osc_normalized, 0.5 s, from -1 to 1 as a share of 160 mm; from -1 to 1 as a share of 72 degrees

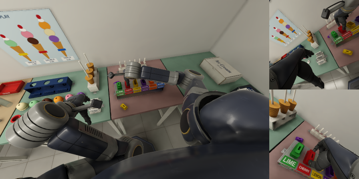R 496 -123 941, 2 2 -100, 99 -16 2, 19, tips 15 22 124, 16 67 125, 7 45 63, -10 42 56, -22 42 51. L 327 118 1025, 0 0 -100, -100 0 0, 96, tips 15 12 123, 21 -106 124, 4 -106 125, -13 -107 122, -28 -104 102. Base. Camera 100 -27 1421, 54 -21 -82, -36 -93 0

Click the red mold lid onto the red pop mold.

[-0.004, 0.002, -0.095, 0.000, 0.000, 0.000, 0.93, 0.006, -0.003, 0.000, 0.000, 0.000, 0.000, 0.000, 0.000, 0.000, -0.001, 0.007, -0.001, 0.000, 0.000, 0.000, -0.005, 0.002, 0.002, 0.000, 0.000, 0.000, -1.00, 0.000, 0.000, 0.000, 0.000, 0.000, 0.000, 0.000, 0.000, 0.000, 0.000, 0.000, 0.000, 0.000, 0.000, 0.000, 0.000, 0.000, 0.000]
